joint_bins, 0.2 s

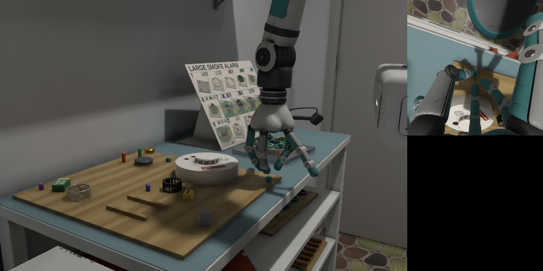R joints 31 31 134 1 15 -76, 368 -183 50, 0 0 -100, 71 71 0, 23, tips 0 -20 147, 113 -37 129, 11 16 147, -12 16 146, -113 -36 129. Torso joints 753. Base. Camera 187 655 326, 38 -90 -23, -92 -39 0

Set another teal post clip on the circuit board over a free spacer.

128 129 127 128 127 128 37 128 128 128 128 128 128 128 128 128 128 128 128 128 128 128 128 128 128 128
